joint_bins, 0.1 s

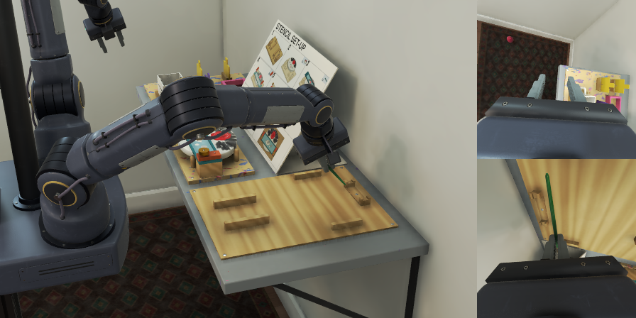R joints 28 45 43 81 144 -46 -76, 623 -179 89, 36 37 -86, -92 2 -38, 5. L joints 79 -10 19 112 -17 27 -136, 249 598 165, 23 49 -84, 96 0 27, 45. Torso joints 447. Base. Camera 42 -1453 838, 25 85 -47, 96 -29 -1

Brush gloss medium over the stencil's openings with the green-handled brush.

124 146 135 100 128 109 117 1 128 128 128 128 128 128 128 104 128 128 128 128
